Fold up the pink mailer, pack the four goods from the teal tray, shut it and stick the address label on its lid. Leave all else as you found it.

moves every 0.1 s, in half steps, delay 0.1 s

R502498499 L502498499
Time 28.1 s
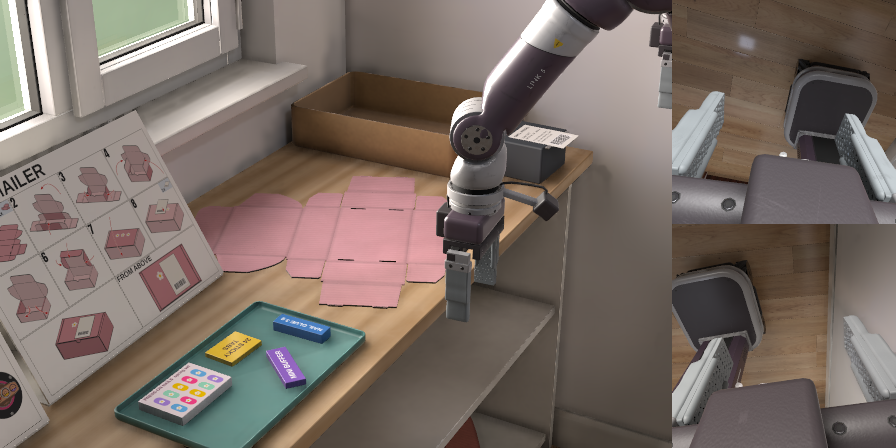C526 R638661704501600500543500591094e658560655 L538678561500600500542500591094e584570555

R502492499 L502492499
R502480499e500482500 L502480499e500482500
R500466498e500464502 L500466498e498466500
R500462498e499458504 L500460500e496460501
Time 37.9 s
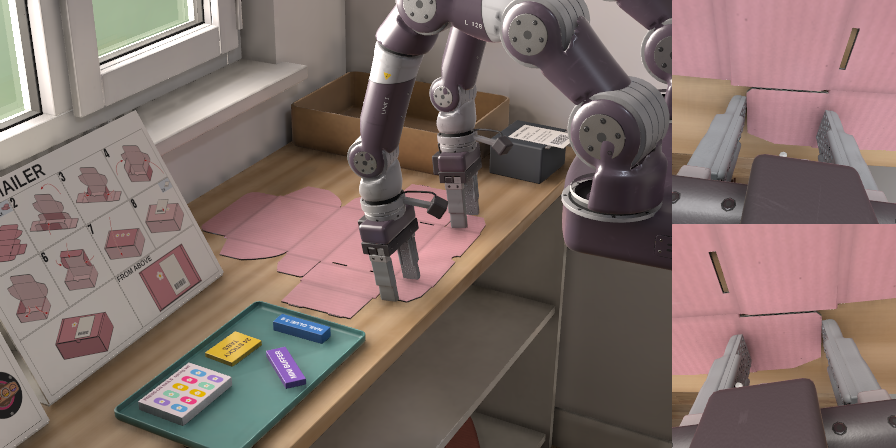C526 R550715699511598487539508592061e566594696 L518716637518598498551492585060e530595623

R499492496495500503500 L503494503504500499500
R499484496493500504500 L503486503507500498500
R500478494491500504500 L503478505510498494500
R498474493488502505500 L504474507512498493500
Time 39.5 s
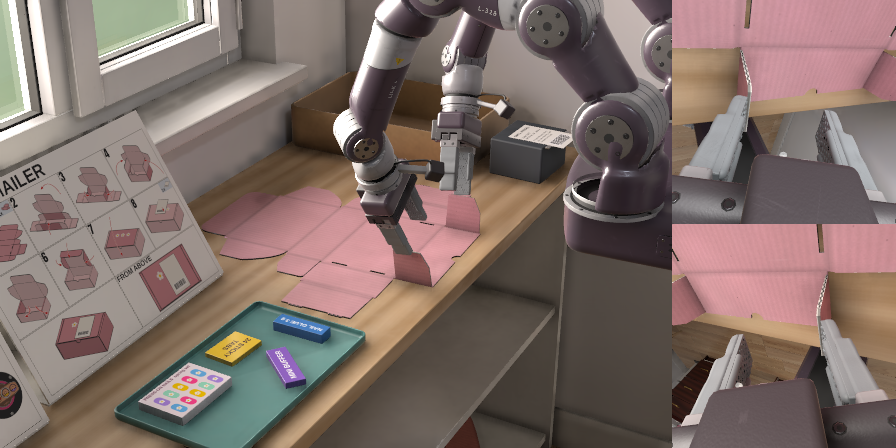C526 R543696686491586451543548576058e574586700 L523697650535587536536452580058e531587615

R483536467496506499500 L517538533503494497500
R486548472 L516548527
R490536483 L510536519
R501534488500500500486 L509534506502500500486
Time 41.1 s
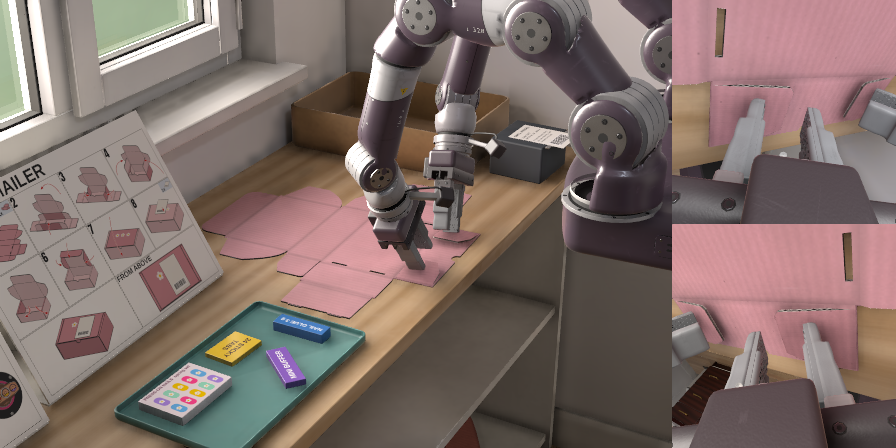C526 R540710680490586450546549574032e569596699 L527711656535586538533451581032e529597620

R517452531 L483450467
R524462543 L478460455
R522470551506500500500 L473470452497500505500
R514470553515498499500 L465470456491502512500
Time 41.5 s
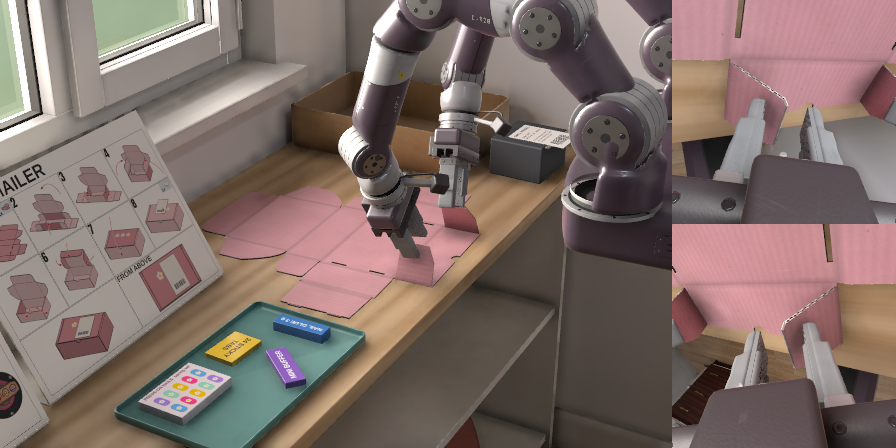C526 R543701687489586450546549574032e575589702 L523702649534586538533451581032e529590613

R505460553523496498500 L460460463485504519500
R500454549529496499500 L460454471480504522500
R499468531521498499500 L474468481486502515500
R501488511 L492486492
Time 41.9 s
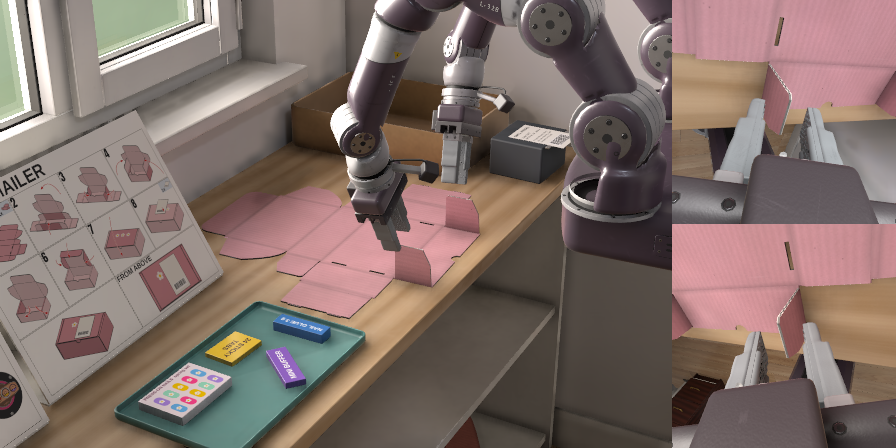C526 R544694698490593464545536582032e579580700 L515695642523593529540464585032e533581611

R500498502502500499500 L498498500498500501500
R500500500
hold
hold
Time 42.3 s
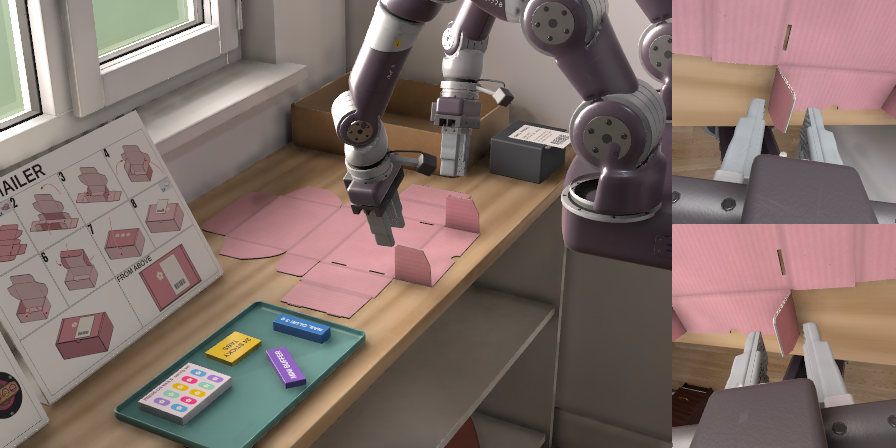C526 R544693699491594466545534582032e579580700 L514694642522594527540466585032e533581611

hold
R503498497 L505498497
hold
R504498499
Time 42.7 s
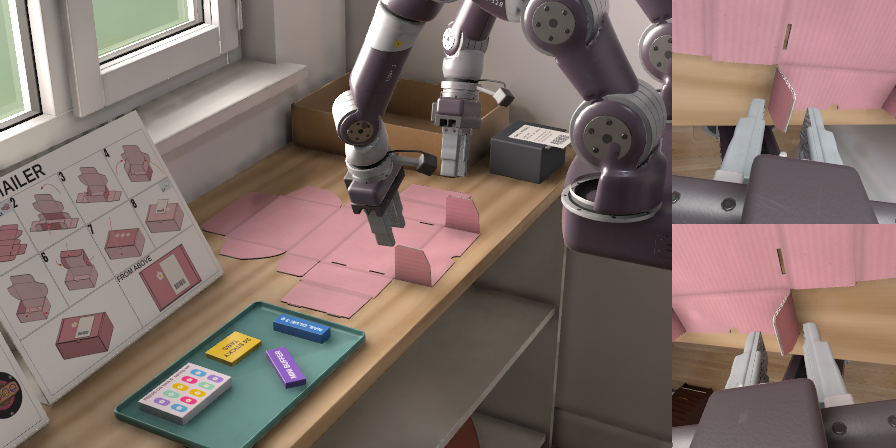C526 R544693698491594466545534582032e579580700 L515694642522594527540466585032e534581611

L502498499
R502498499
L502498499
R476498513506500500515 L477498511497502505515
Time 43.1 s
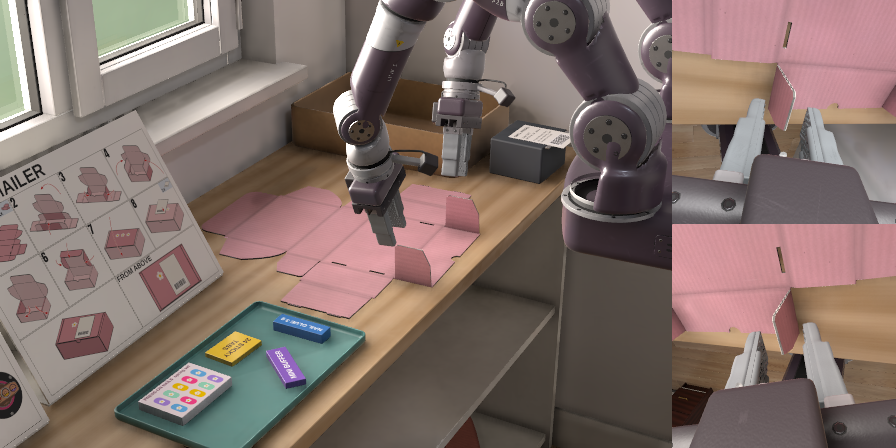C526 R545693698491594466545534582032e579580700 L515694642522594527540466585032e534580611

R435500539519500499500 L429500530488502516500
R403504558528500497528 L392504545481502520520
R391506566532500498500 L380506551480500524500
R393514566527504498500 L381514549482496522500
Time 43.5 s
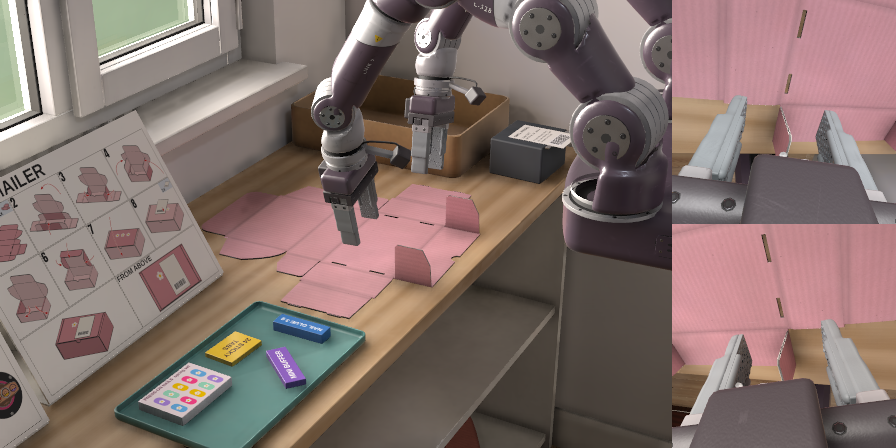C526 R527694709493598482546519587060e571585699 L496695649511598516544481588060e530587618

R399528568520510501500 L384528543487490517500
R418550556514512501500 L405550534493486513500
R443572537510510502500 L438572526498490510500
R471566518505506503500 L469564515500494506500
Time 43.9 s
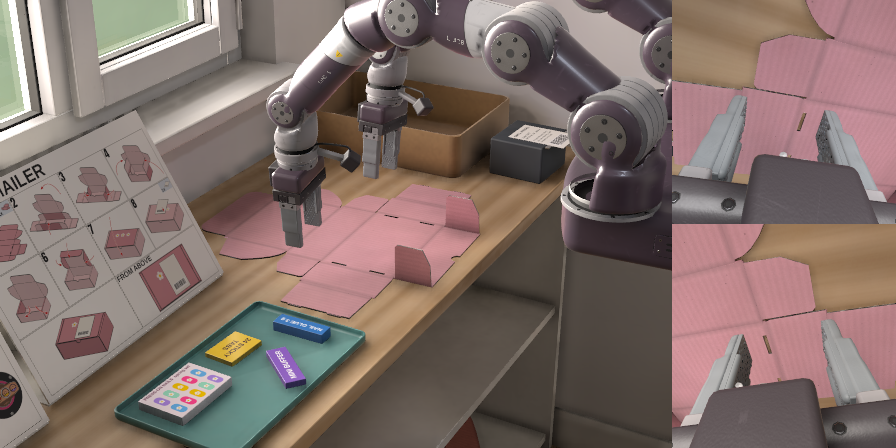C526 R510704720494600493552509585060e561602702 L476705657502600509539491592060e522604624

R491534504 L490532506
hold
hold
hold
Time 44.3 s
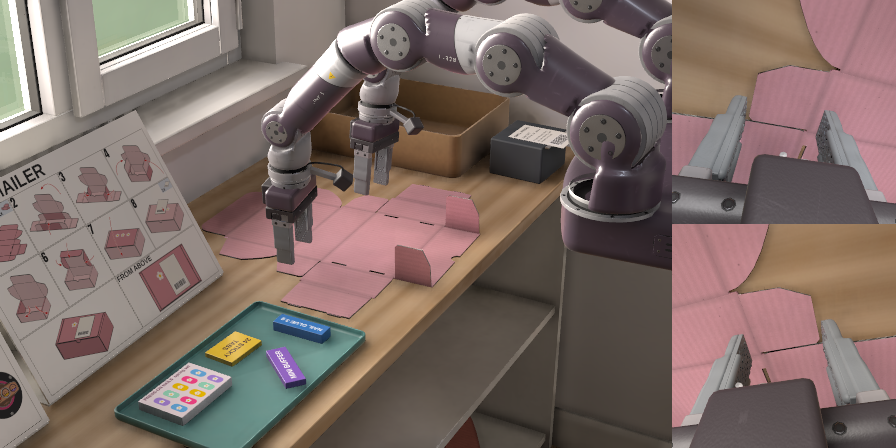C526 R509708721492600494552509585060e560606702 L475709657501600509538491592060e521608625

hold
hold
R500498502 L500498500
L500498500
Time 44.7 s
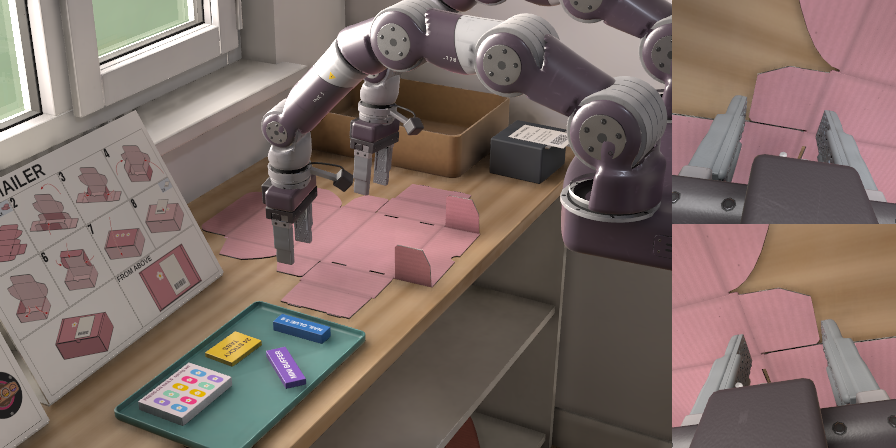C526 R508708721492600494552509585060e560606702 L474709658500600510538491592060e521608625

hold
hold
hold
R502508500 L500508498
R502520500 L499520498
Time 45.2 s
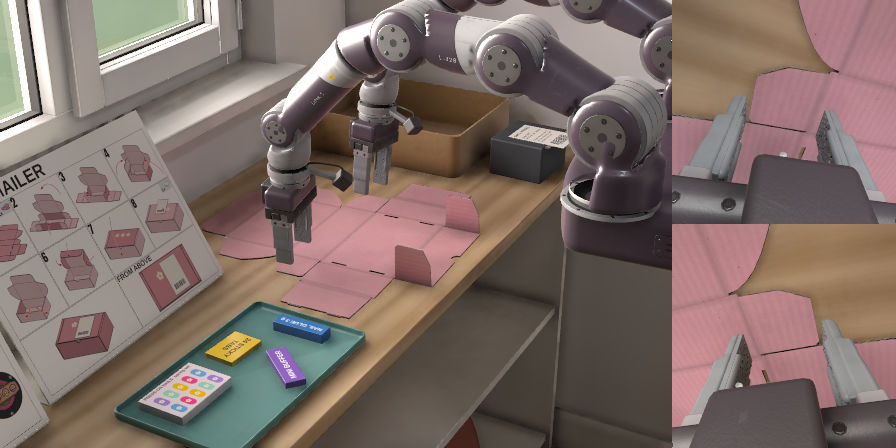C526 R508709721492600494552509585060e560607702 L474710658500600510538491592060e521609625

R500526502 L499526498
R500526502502500500500 L498526500500500502500
R500522500 L500524500
R502520499 L504520501
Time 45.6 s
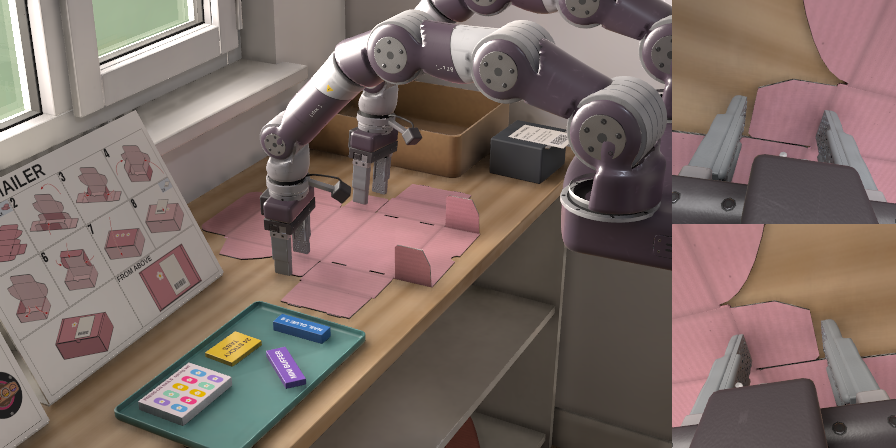C526 R508715722492600495552509585060e559611703 L473715658500600509538492592060e520614625

R500510498500500500500 L504510499
hold
hold
R501504496 L506504501
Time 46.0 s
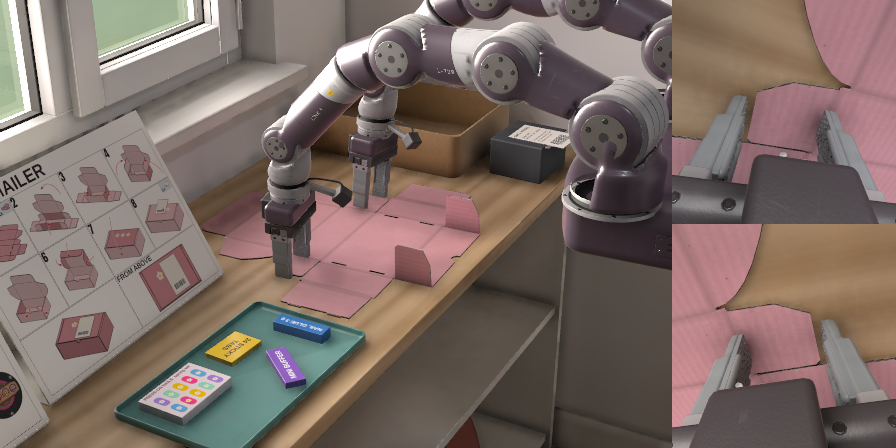C526 R508715722493600495552508585060e559613703 L473716658499600509538492592060e520615626

R498500493 L507500504
R497500489 L508500508
R497500489 L508500508
R498500491 L505500505
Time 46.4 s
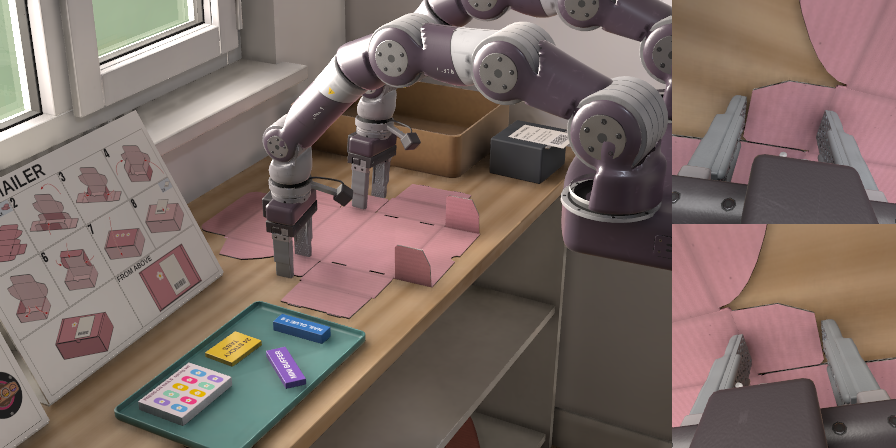C526 R507715721493600495552508585061e558612702 L474716659499600508538492592061e520614626

R500498494 L503498503
R500492494495500503500 L503492503505500497500
R500484494493500504500 L503484503509500496500
R498478493490500506500 L505478505511500497500
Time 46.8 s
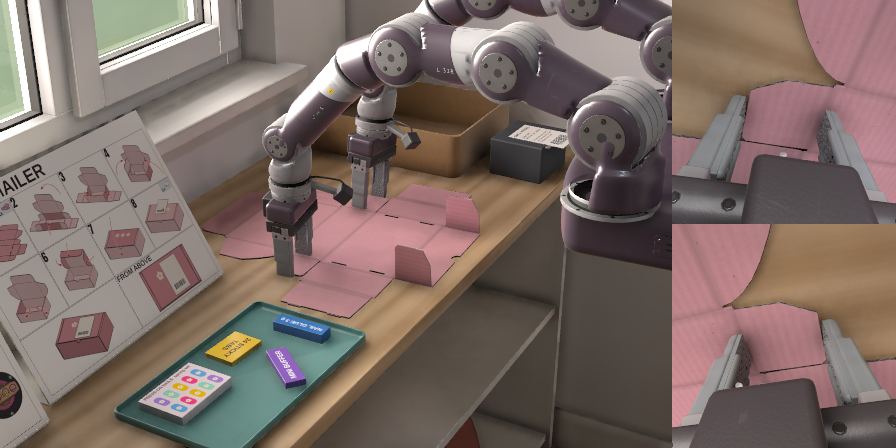C526 R507714721492599493552510585061e559611702 L474715659501599511539490592061e520613626

R498474491490502508500 L507474506511500497500
R497470489487502509500 L508470510514500493500
R496468484485500511500 L507468512516498492500
R492466482481500510500 L510466517518498492500
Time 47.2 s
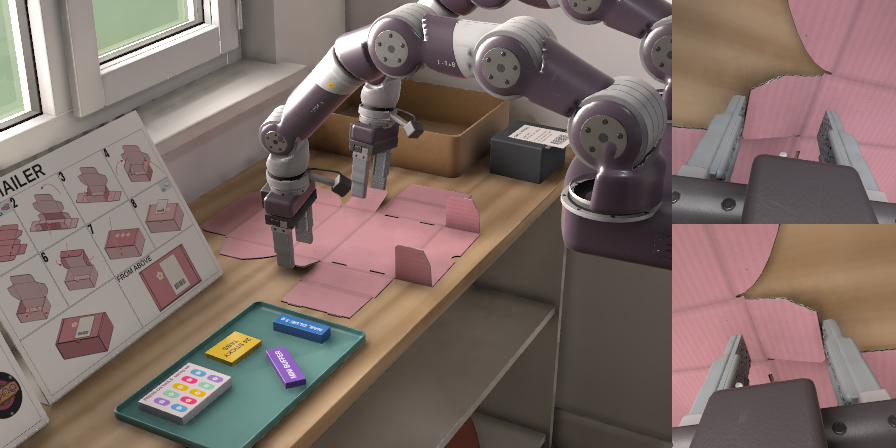C526 R507708720486598486551519584062e561607704 L475709660504598519538481590061e520609623

R489466477479500511500 L512466519521500491500
R490470475476500515500 L515468522526500488500
R488472472473500516500 L515472524530502487500
R485476468471498518500 L518476529532504485500
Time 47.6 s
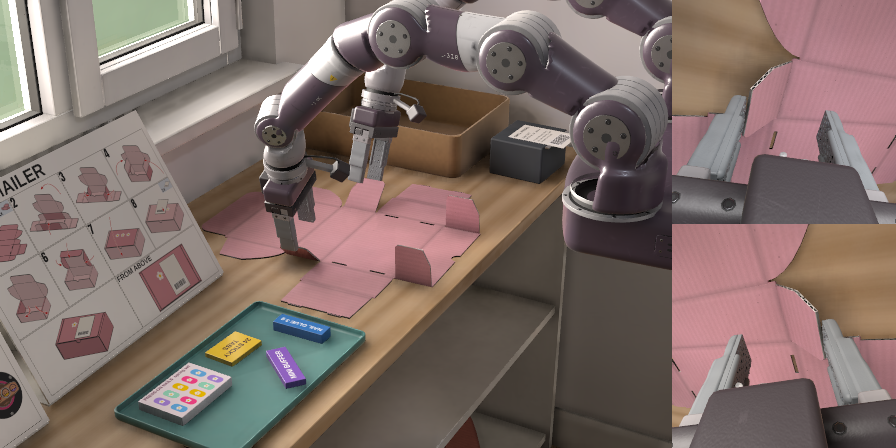C526 R505701716478593472548535580061e564604706 L477702663510594534537465586061e519605620

R484480463473494516500 L520480534528504486500
R481490460481492512500 L523488539519506490500
R481500458488492505500 L525500539512508495500
R482512456493492502500 L525512539507508498500
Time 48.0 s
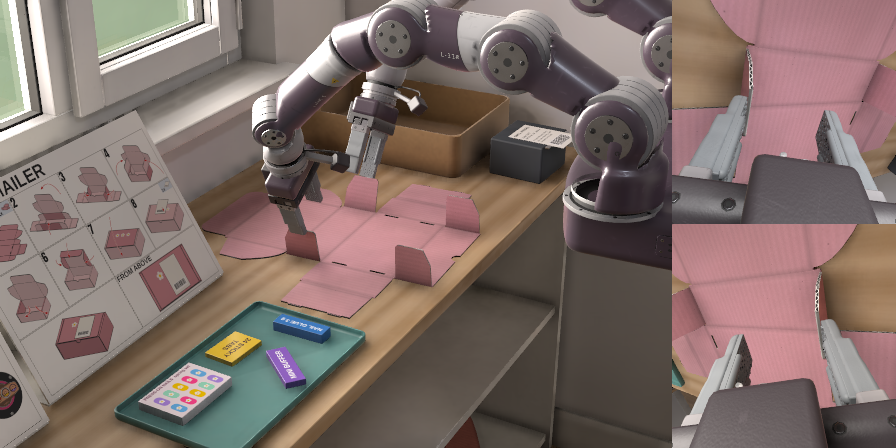C526 R502697709474588460542548577059e564604706 L481697670517587545538452579059e519606620

R483524459495492503500 L522524534504508499500
R484538463498494501500 L521538532502506499500
R487546470 L516546527
R492534484 L508532516
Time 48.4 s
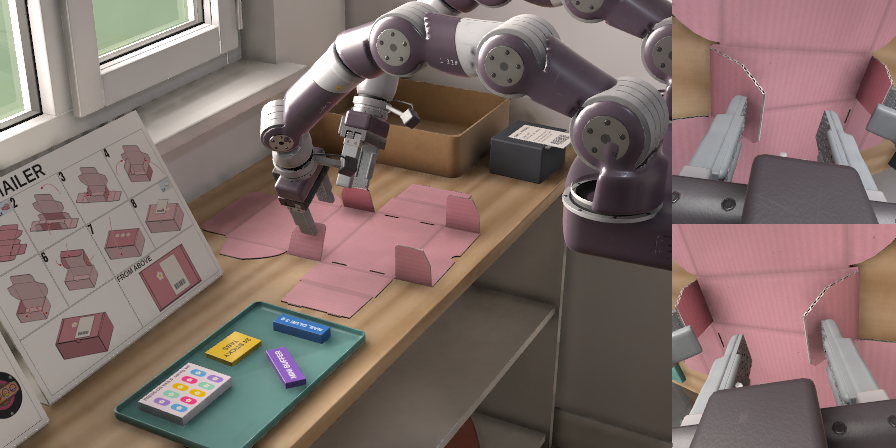C526 R498703702475587457538549578060e560609703 L484704677520587545541450577060e520611624

R501534488500500502486 L509532504502500500487
R503534495 L506534500
R502532500 L500534498
R501522502 L499520498
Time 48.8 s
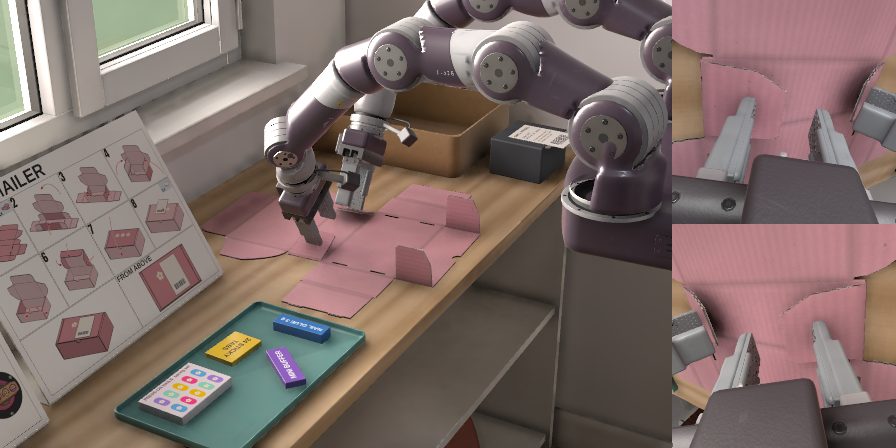C526 R498710701475587457538550578046e559615703 L485711678520587546541450576046e519617625

R502508500 L500508498
hold
R502504500500500500487 L500504498500500500486
hold
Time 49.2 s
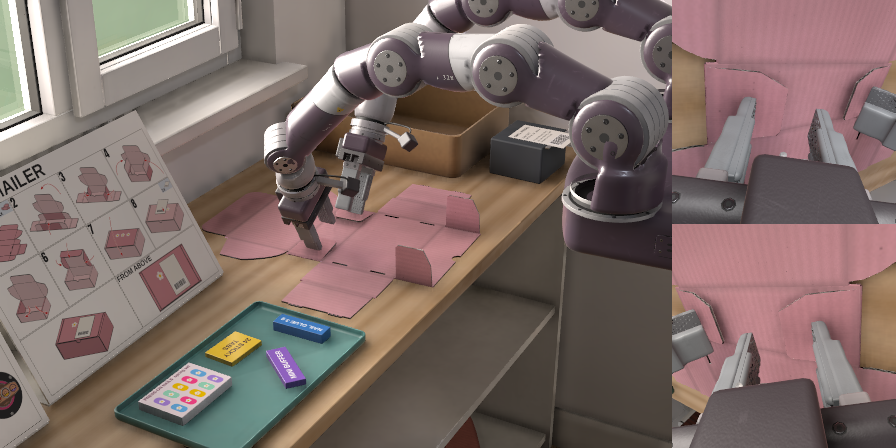C526 R498711701475587457538550578038e559616704 L485711678520587546541450576039e519618625

L502504500500500500500
hold
R500494498 L502496500
R505474505 L498476493
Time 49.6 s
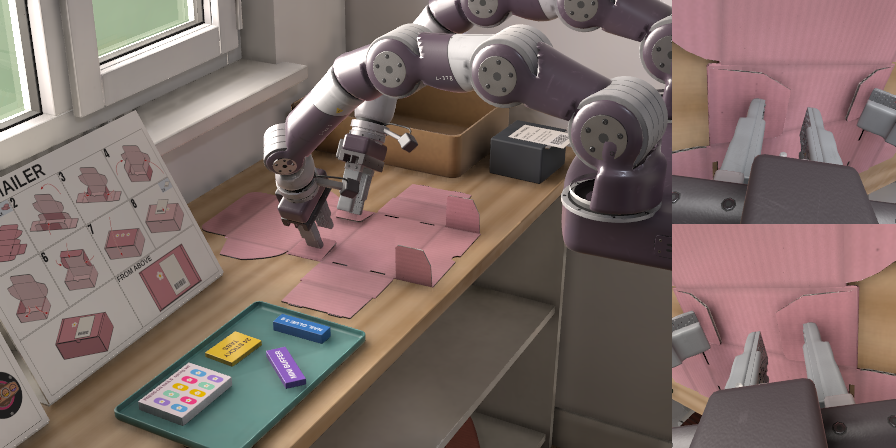C526 R498711701475587457538550578032e559616704 L485712678520587546541450576032e519618625

R509454515 L494454484
R517450531 L485450468
R525462541502500500500 L482460456
R532468547505500497500 L480468448495500503500
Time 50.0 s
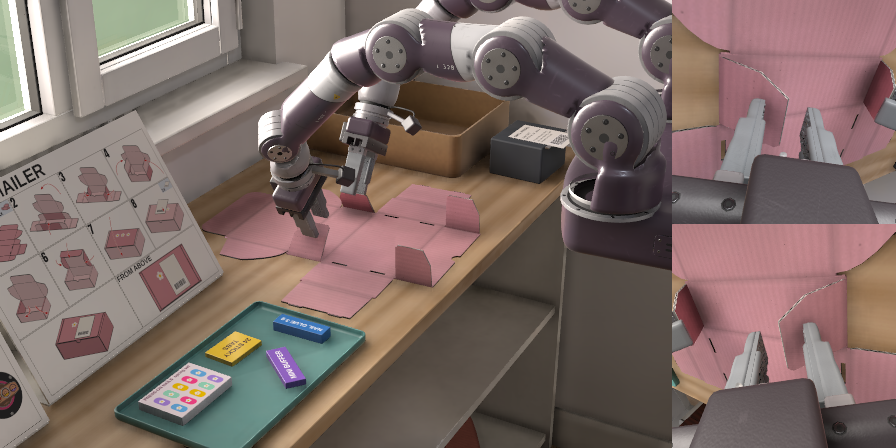C526 R501703707474587457538549578032e562608706 L482703672520587546541450576032e519610621

R535470542510500492500 L485470445486500505500
R543458535517500488500 L496460443478500507500
R545452528522500485500 L505452448475500510500
R531464516517500490500 L507464465482500508500
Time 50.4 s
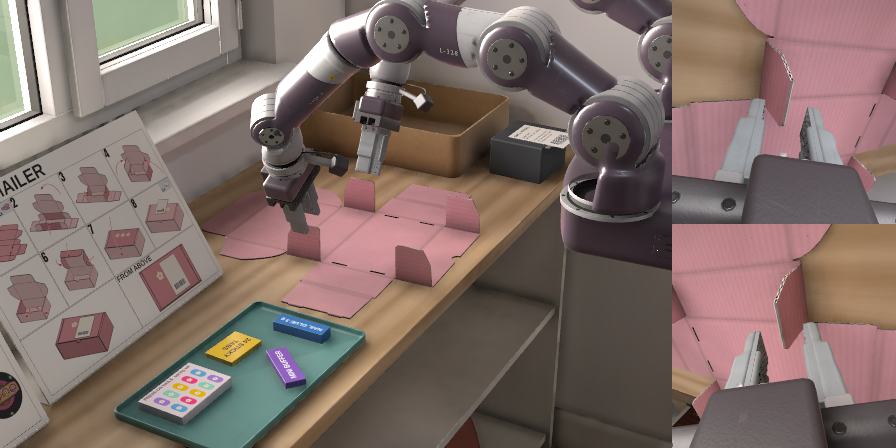C526 R509695715481592467541538583032e567598707 L480696661515593535543462582032e521599617

hold
hold
R500502500500500498500
R502498499
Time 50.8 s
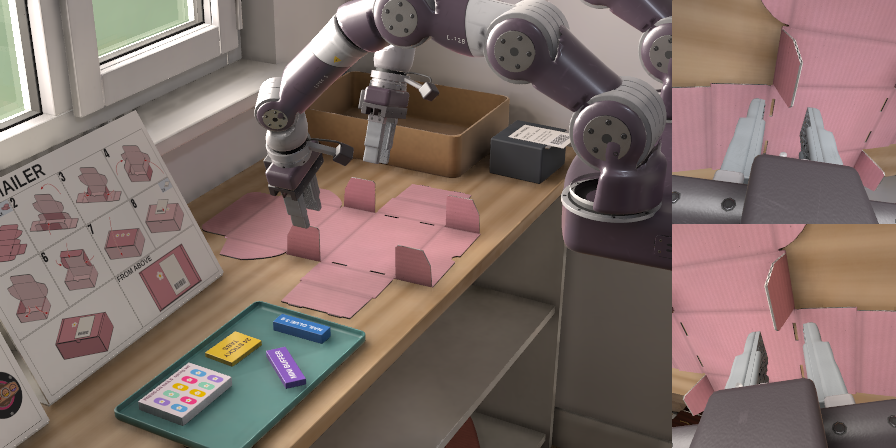C526 R510694716483594470542534584032e567596706 L480694659514594531544466583032e522598617

hold
hold
hold
hold
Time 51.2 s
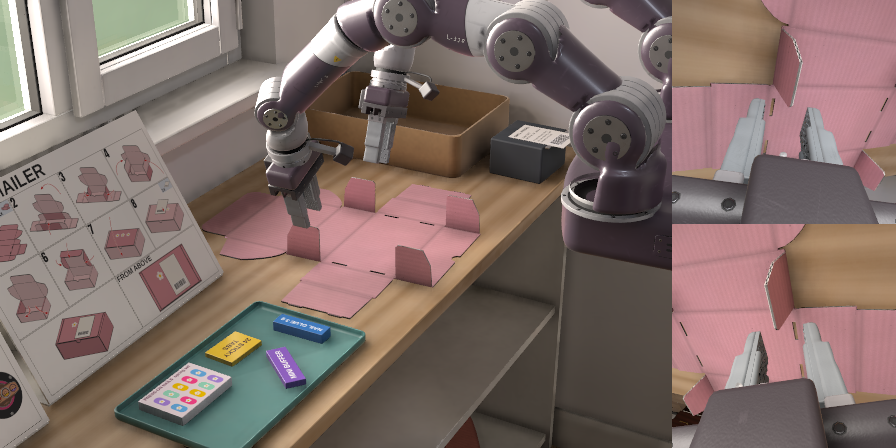C526 R511693716483594470542534584032e567596706 L480694659514594531544466583032e522598617

R502498499 L502498499
hold
hold
L502498499
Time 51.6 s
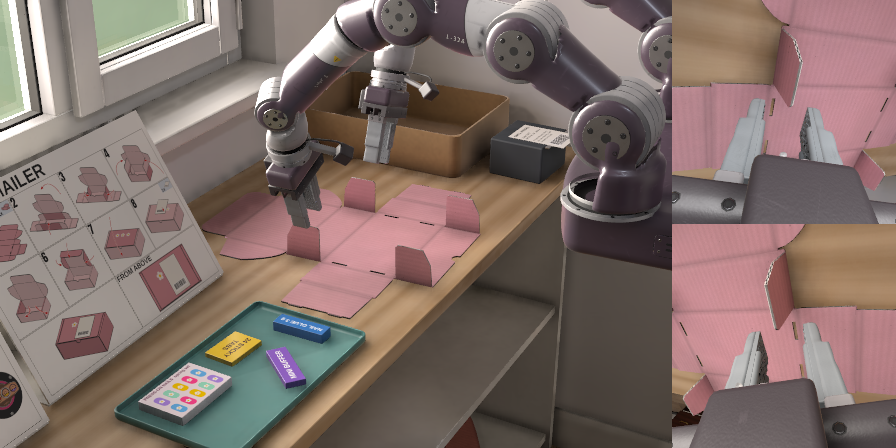C526 R511693716483594470542534584032e567596706 L481694659514594531544466583032e522597617

R502500499
R530498512510500494522 L508498467491500504523
R583494533524500485500 L520494412474500512500
R618502550530496481524 L527502373466502514524
R625522554525490482500 L529524365469510509500
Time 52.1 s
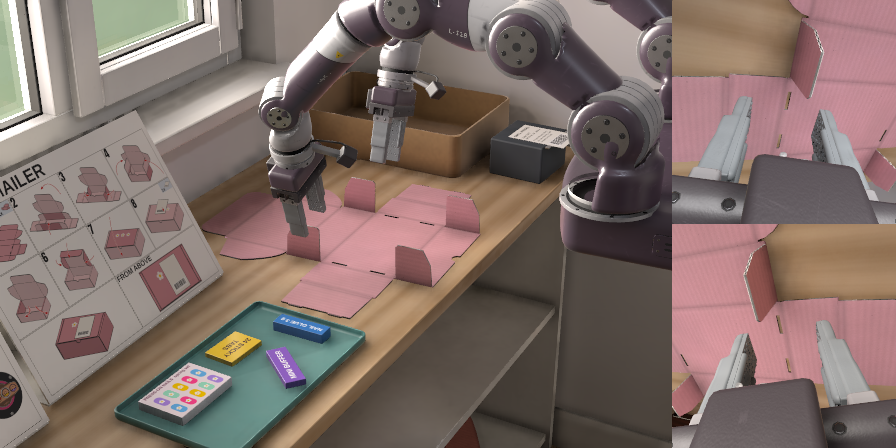C526 R521693720489597480544523587061e572589705 L483694648509597521545477586060e525590613

R603554548518488484500 L522554388476512504500
R565580530509490488500 L511580429485510501500
R537574515504492493500 L508574461492508500500
R515536506503496497500 L504538483
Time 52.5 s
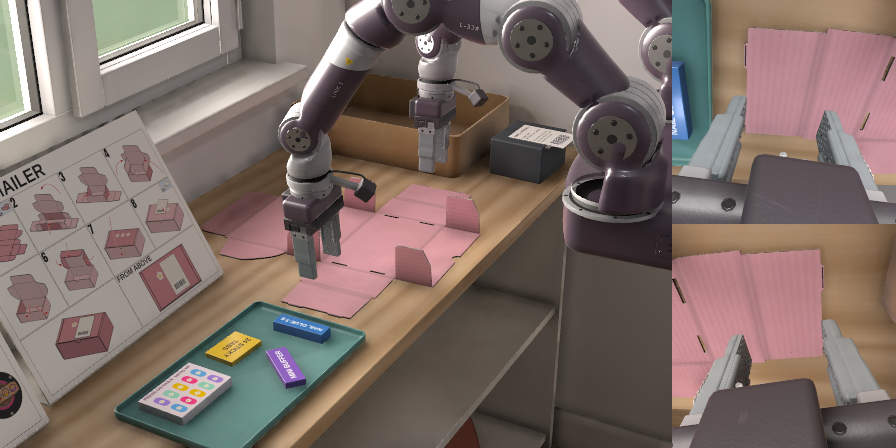C526 R539706728499599489539510592060e573595710 L486706628508599507551490585060e522595610

R508506502 L506508493
hold
R502498499
R500512498 L502512499
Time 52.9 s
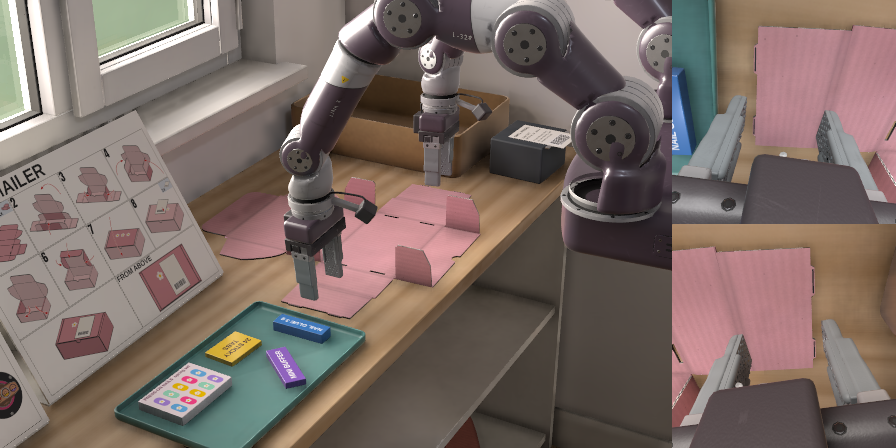C526 R540708729500600491538509592060e573595711 L487709627507600506552491585060e521596610

R502532499 L503532497
R504540499 L505540497
R504532499 L504532499
R502518499 L504518501500500500500
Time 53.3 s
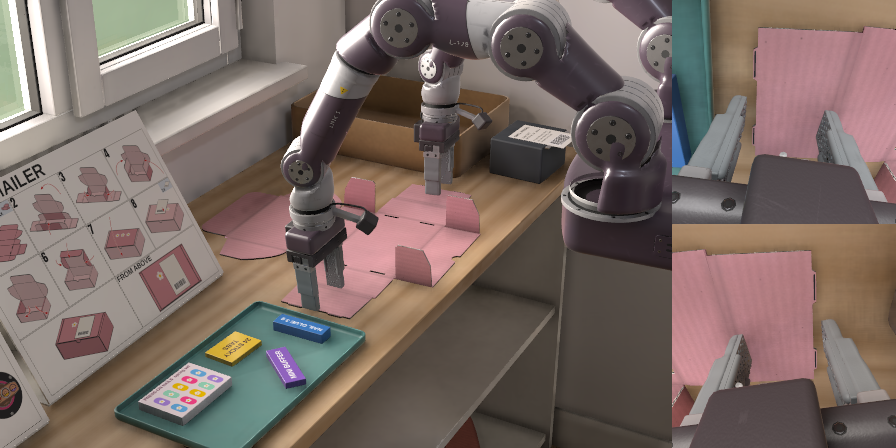C526 R540715729500600491538509592060e571600712 L487715627508600506552491585060e520601610

hold
hold
R499502496 L504502501
R498500493 L505500505
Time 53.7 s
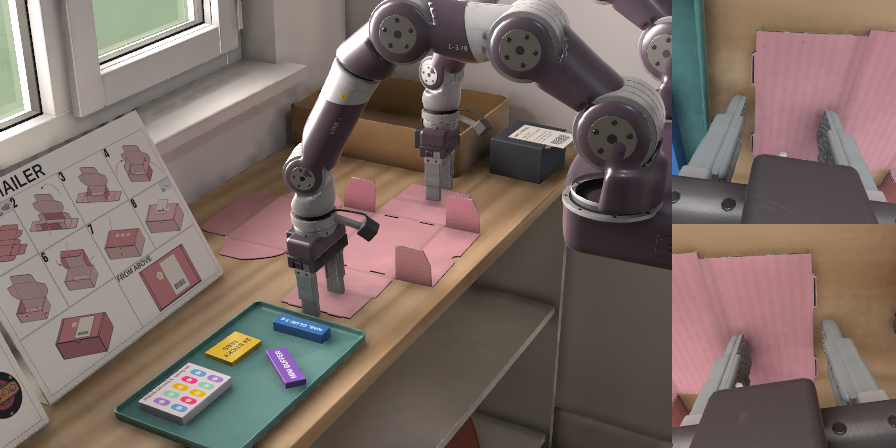C526 R540715729500600492538508592060e571601712 L487716627507600505553492585060e520601611

R499500489 L506498508
R497500489 L508500508
hold
R500498494 L503498503
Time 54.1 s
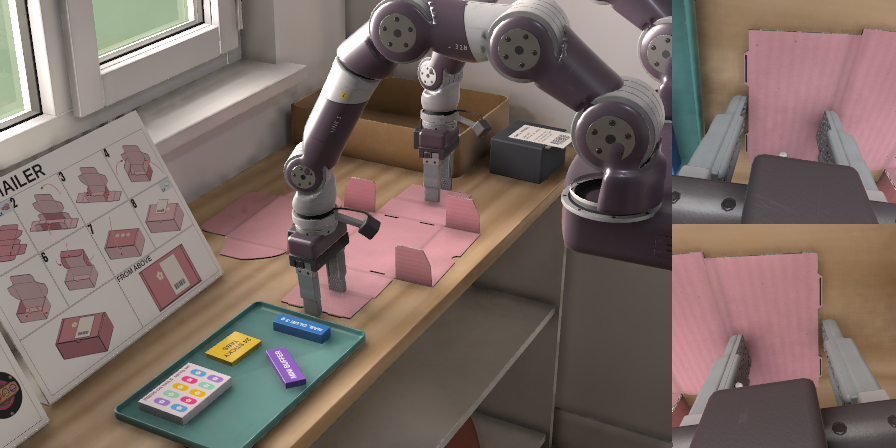C526 R540715728500600492538508592061e570600711 L488716628507600505552492585061e520601612

R501492496495500503500 L503492503503500497500
R499484496493500504500 L503484503507500496500
R500476494491500504500 L503476503509500496500
R500472492491500504500 L505474503510500494500
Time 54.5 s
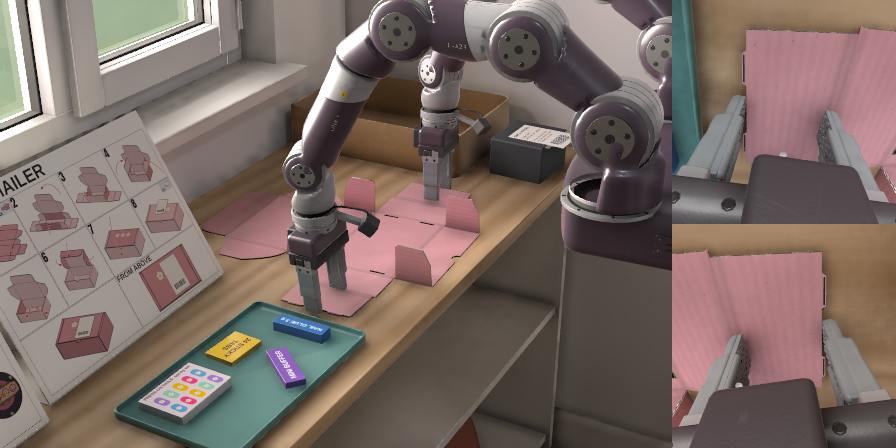C526 R539714727498599489538511592062e572599711 L488714628509599508552489585061e520599610

R499470489486500505500 L506470508512500493500
R495468486484498506500 L508466510515500491500
R492464484482498508500 L509464515515500489500
R491462479480500507500 L512462519517500488500
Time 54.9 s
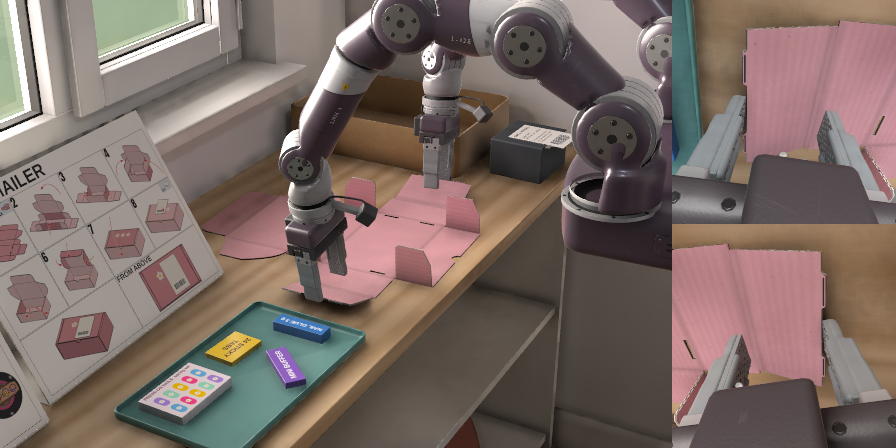C526 R539707726495598480538520590062e574595713 L489708629513598515551480584062e521596607

R490464475477500509500 L513464524522500487500
R488466472472500512500e506492516 L516466527525500483500e500498492
R484468465468502513500 L519468531527498482500
R481474460468504513500 L521472538529496482500
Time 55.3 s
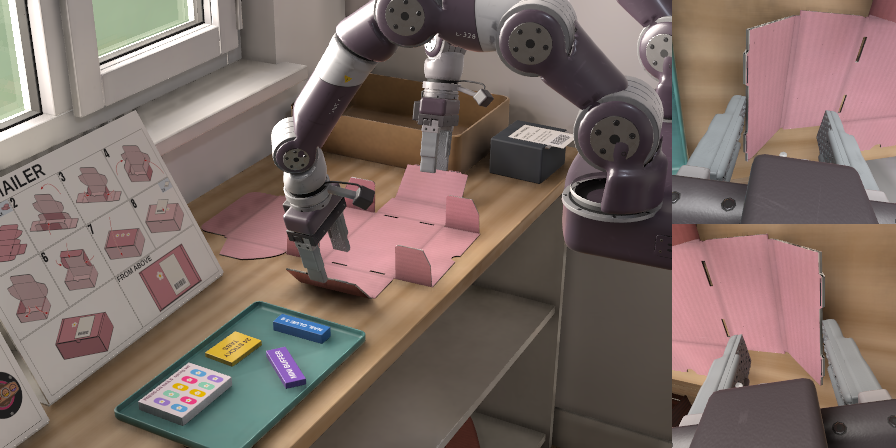C526 R537699722488593465537536586061e576592715 L491700634522593529548464580061e521593605

R478482455477506509500 L524482543522494487500
R477494453486508505500 L524494545513492491500
R477508453493510502500 L524508545506492493500
R481522462496508499500 L519522538503492497500
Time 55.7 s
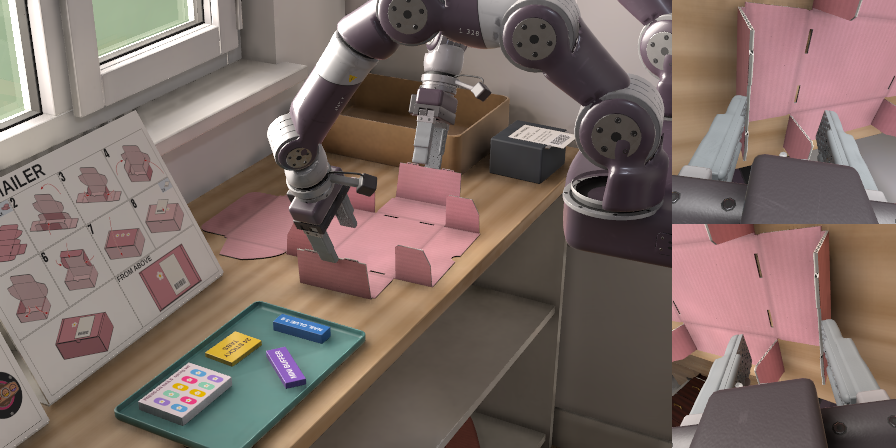C526 R532695714481587455539548579060e575592713 L495696642526587541541452577059e522593606

R495532488505504495500 L506532510493494502500
R510538517515502491500 L492538482484498506500
R515524532519500490500 L483520469481500510500
R521512530518500492491 L486510464481500512491
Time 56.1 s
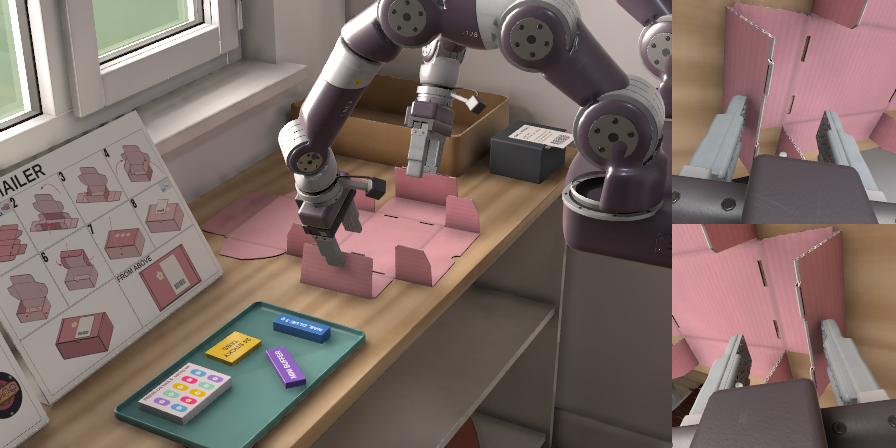C526 R531701714483591462543541580061e574593711 L494702643522591536540458581060e522595608

R522508528514500495500 L488508464487500509500
R520508528506500500474 L487508468497500505475
R518510529503500503500 L485510469501500504500
R514510526 L486510472501500504500
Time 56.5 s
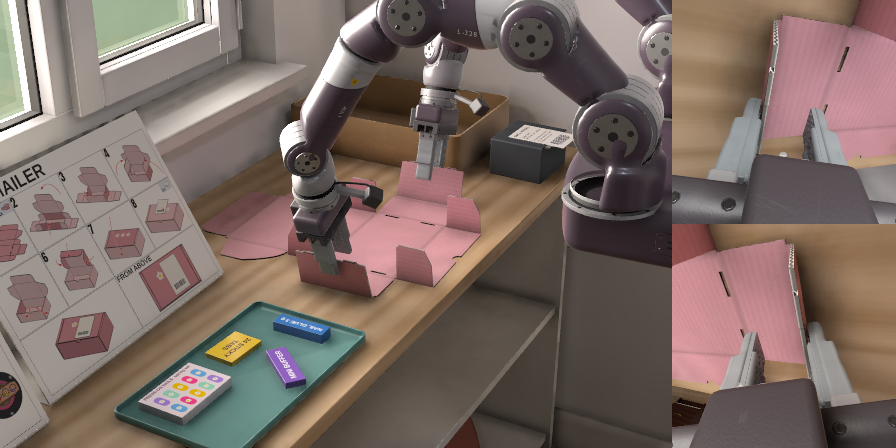C526 R535704720485594469544534583025e575594714 L492704636517594530542466584026e521595606

R510506517501500502500 L492506482
hold
hold
R500498498500500500475 L502498499500500500474
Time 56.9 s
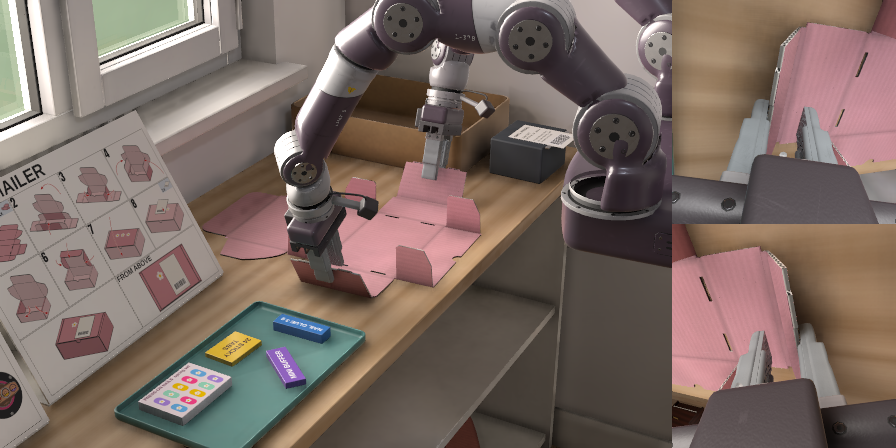C526 R537705723484594470543534583025e576595715 L490706633516594530543466584026e521596605

hold
hold
hold
R502494500 L500496498
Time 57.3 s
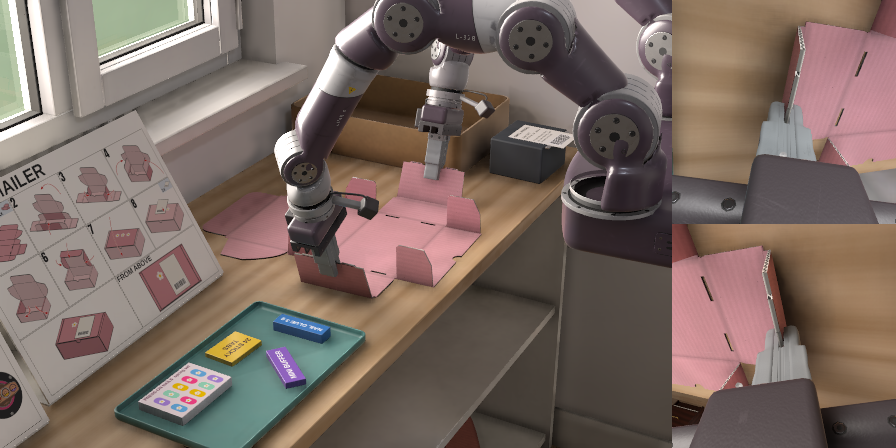C526 R537705723484594469543535583002e576595715 L490705633516594530543466584002e521596605

R500478498 L502480500
R498460493 L503460503
R495452486502500500500 L508450510
R493452480 L512452517500500500500
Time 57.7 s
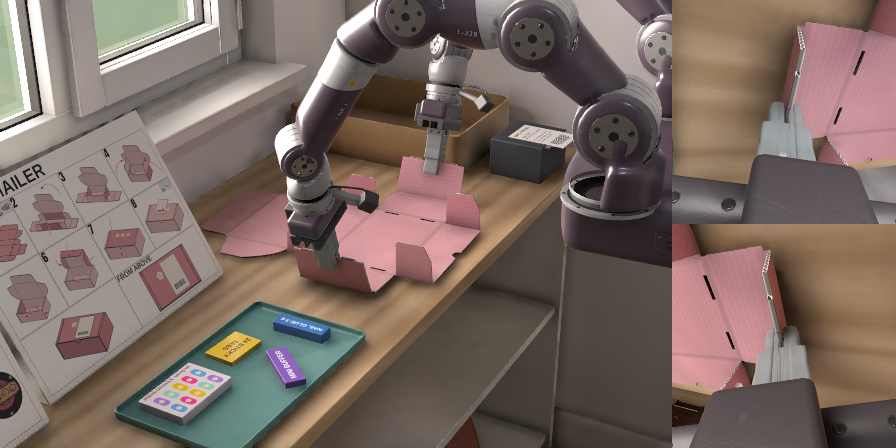C526 R536700722484594470543533584002e577589712 L490700634515594529543467584002e523590605

R488456472500500498500 L516458527500500500500
R485462469502500499500 L517462531498500501500
R484468465503500497500 L519466533496500501500
R483470461503500497500 L522470536496500501500
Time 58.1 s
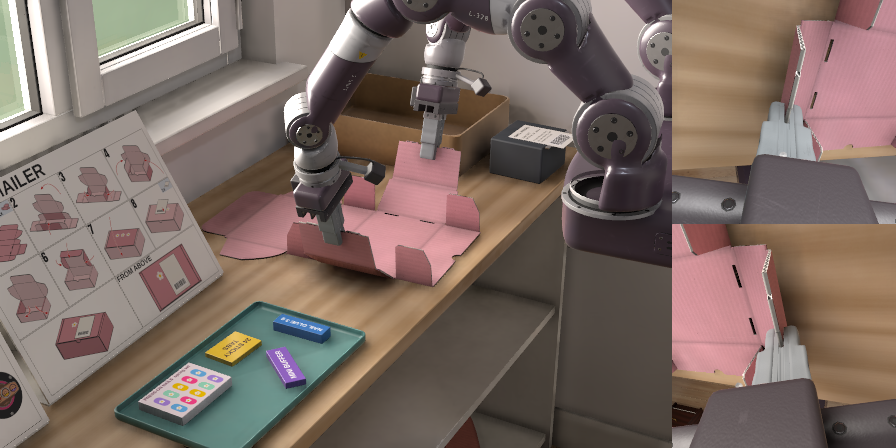C526 R534692717486595474543530585002e577583706 L493692639513595527543470585002e528584608

R481474458505500497500 L521476538496502501500
R481480460504500499500 L521482538497502503500
R481486460502500499500 L521486538497500503500
R482490463502500499500 L522492536498500501500
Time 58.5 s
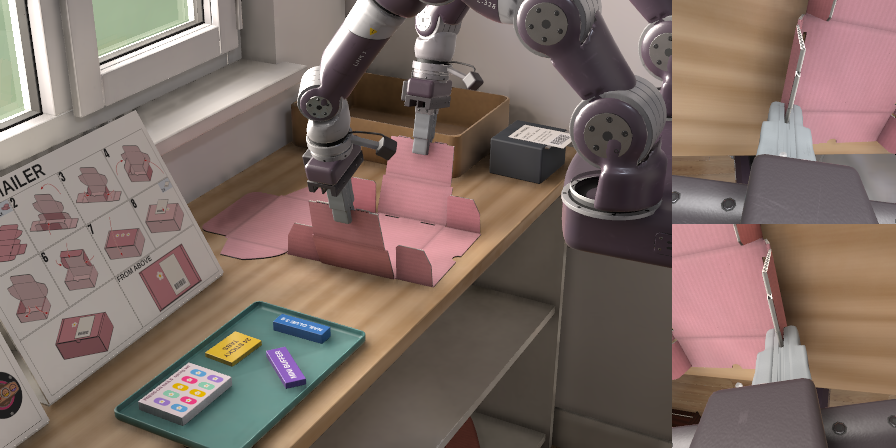C526 R530687709488597478544525586002e576579699 L497687647512597523544475586002e533581613

R488494474502500499500 L515496524498500501500
R498498493 L505500503502500500500
R511504521493500504500 L491504477509500496500
R524510543486500507500 L478510455514500493500
